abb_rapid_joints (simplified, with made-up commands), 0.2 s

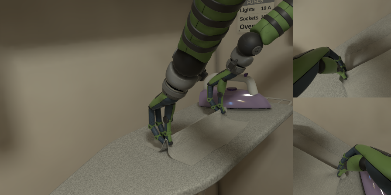R joints -9 17 5 121 -68 28 65, 576 -165 923, -5 0 -100, 100 1 -5, 0, tips 14 35 147, 23 49 143, 6 50 144. L joints -27 18 -12 121 -66 25 69, 574 144 922, -4 0 -100, -100 -1 4, 0, tips 15 -34 146, 23 -49 143, 6 -48 143. Torso joints 372. Camera 132 641 1227, 69 -67 -26, -71 -70 -8
T_ROB_R: MoveAbsJ [-9.2,16.7,5.3,120.8,-68.1,27.5,65.4], v10, fine, tool0;
T_ROB_R: g_MoveTo 0.0;
T_ROB_R: Set_thumb [14.3,35.3,146.6];
T_ROB_R: Set_index [22.9,48.6,143.2];
T_ROB_R: Set_middle [5.6,49.8,144.0];
T_ROB_L: MoveAbsJ [-27.0,18.0,-11.8,121.2,-65.9,24.7,68.7], v10, fine, tool0;
T_ROB_L: g_MoveTo 0.0;
T_ROB_L: Set_thumb [15.4,-34.3,146.4];
T_ROB_L: Set_index [23.0,-48.7,143.3];
T_ROB_L: Set_middle [6.0,-47.7,143.4];
Set_torso [372.1];

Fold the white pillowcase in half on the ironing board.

T_ROB_R: MoveAbsJ [-10.1,10.6,7.0,122.8,-64.3,29.9,62.5], v200, fine, tool0;
T_ROB_R: Set_thumb [16.7,61.3,142.3];
T_ROB_R: Set_index [19.7,34.1,136.5];
T_ROB_R: Set_middle [5.4,40.7,139.5];
T_ROB_L: MoveAbsJ [-28.5,11.9,-9.9,122.8,-62.8,29.0,65.8], v200, fine, tool0;
T_ROB_L: g_MoveTo 0.2;
T_ROB_L: Set_thumb [16.9,-60.7,142.1];
T_ROB_L: Set_index [19.8,-34.2,136.2];
T_ROB_L: Set_middle [6.0,-40.0,139.5];
